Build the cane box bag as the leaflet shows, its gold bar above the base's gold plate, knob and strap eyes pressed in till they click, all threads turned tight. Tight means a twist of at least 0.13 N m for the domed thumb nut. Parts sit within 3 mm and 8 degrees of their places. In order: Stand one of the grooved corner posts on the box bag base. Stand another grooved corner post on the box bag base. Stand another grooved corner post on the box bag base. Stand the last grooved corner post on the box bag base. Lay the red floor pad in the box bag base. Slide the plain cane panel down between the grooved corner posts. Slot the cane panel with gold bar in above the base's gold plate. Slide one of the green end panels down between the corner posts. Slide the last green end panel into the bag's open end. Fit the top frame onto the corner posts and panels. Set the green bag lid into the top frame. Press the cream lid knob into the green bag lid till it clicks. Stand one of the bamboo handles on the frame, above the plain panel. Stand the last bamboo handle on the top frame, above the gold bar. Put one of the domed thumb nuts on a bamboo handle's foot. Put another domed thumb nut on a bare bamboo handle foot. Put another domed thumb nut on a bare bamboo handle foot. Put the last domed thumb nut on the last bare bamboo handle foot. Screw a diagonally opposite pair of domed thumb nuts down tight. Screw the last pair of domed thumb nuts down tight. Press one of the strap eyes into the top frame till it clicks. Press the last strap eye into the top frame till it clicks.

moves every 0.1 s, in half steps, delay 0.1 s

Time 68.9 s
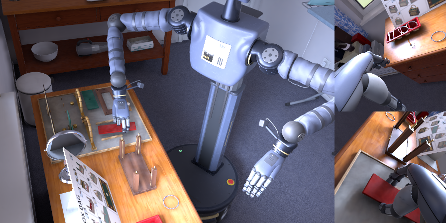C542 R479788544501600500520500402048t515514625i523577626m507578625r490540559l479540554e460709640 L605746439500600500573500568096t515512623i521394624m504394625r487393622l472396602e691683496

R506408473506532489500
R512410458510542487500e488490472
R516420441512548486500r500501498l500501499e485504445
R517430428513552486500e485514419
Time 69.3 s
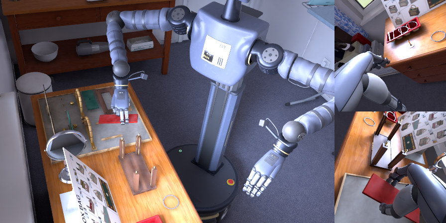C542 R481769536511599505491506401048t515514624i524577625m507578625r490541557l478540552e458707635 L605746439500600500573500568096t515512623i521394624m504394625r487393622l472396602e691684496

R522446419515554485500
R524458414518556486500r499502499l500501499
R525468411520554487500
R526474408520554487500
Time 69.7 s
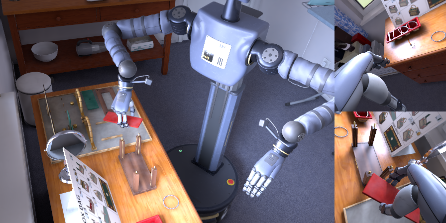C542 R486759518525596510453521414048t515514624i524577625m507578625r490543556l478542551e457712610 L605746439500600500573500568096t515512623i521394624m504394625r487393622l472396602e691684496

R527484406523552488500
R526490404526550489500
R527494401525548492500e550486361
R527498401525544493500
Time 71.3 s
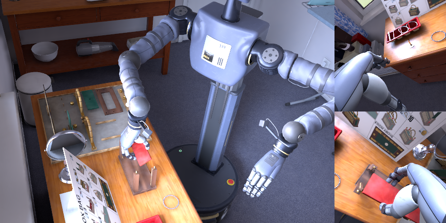C542 R499759476546587518419549467048t515514624i524577625m507578625r489543556l478542551e482709555 L605746439500600500573500568096t515512623i521394624m504394625r487393622l472396602e691683496

R497544499506496504500
R500554500503498501500
R500560500
R500562500
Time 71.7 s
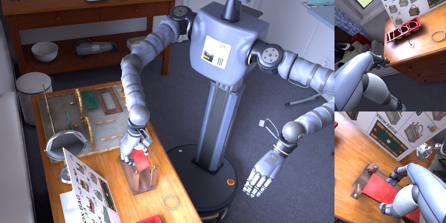C542 R499770476544587521419549467048t515514624i524577625m507578625r489543556l478542551e485713554 L605746439500600500573500568096t515512623i521394624m504394625r487393622l472396602e691683496

R500560500
R501560502e511520500
R501552502496500506500
R503538501492500517500
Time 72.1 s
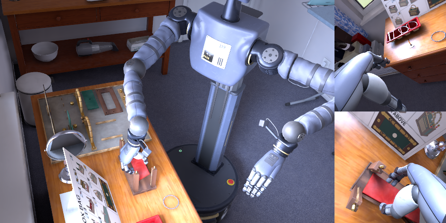C542 R499783476543588520418547467048t515514624i524577625m507578625r489543556l478542551e488718554 L605746439500600500573500568096t515512623i521394624m504394625r487393622l472396602e691684496

R503526503489500526500
R506520504488500529500
R508518503487500532500
R508518503486500532500
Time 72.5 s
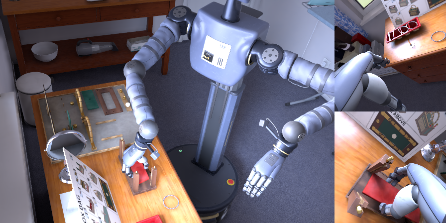C542 R499788476523596513411526464048t515514624i524577625m507578625r489543556l478542551e488721556 L605746439500600500573500568096t515512623i521394624m504394625r487393622l472396602e691684496

R508518503486500532500
R508520503487502532500
R508520503489500526500
R503524503494500516500t502512499
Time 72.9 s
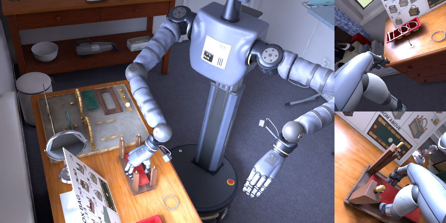C542 R500793476500600503407502462048t515514624i524577625m507578625r489543556l478542551e490724556 L605746439500600500573500568096t515512623i521394624m504394625r487393622l472396602e691684496

R501520502e507504497
R500510500499500503500
hold
hold
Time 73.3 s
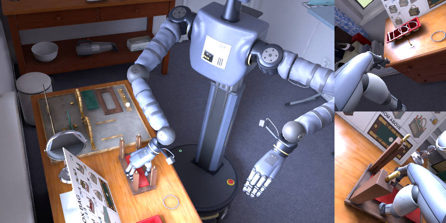C542 R500795476497600502407498463048t516514624i524577625m507577625r489543556l478542551e492725556 L605746439500600500573500568096t515512623i521394624m504394625r487393622l472396602e691684496

R501502502t501509499i499496499m500496499
R501498502t500503500i500499500m500499500
R503478501t500499500i500501500m500501500
R501452502t500498500i500502500m500502500
R500424500t500497500i500503500m500503500
R500406500t500496500i500504500m500504500e473456498
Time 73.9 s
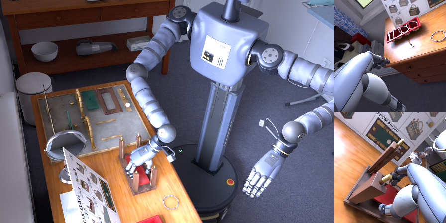C542 R500788476497600502407498463053t515512625i524580625m507579625r489543556l478542551e488721556 L605746439500600500573500568096t515512623i521394624m504394625r487393622l472396602e691684496

R500398500t500497500i500504500m500505500r500498504l501498504e474450496
R500398500i500503500r500499503l500499503e480452493
R500410500502500499500r500498506l501498505e485460496
R500426500r500499504l500500503e489464496
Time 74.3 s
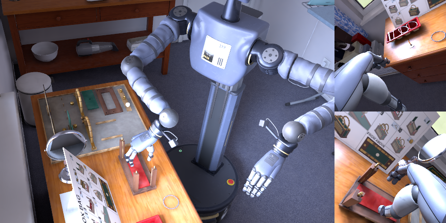C542 R500766476497600501407498463060t515509625i524584625m507584625r490542559l478540554e484711555 L605746439500600500573500568096t515512623i521394624m504394625r487393622l472396602e691684496

R500458500r500500504l500500503
Rr500500502l500500502
R500500500r500500502
Rr500500502l501500501
